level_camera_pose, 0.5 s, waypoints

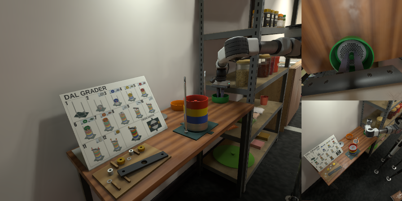R 455 379 1135, 0 100 0, -67 0 74, 15. Base. Camera 407, -3 30 95, 100 9 0
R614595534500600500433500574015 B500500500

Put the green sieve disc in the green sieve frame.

R614594534500600499433501574030
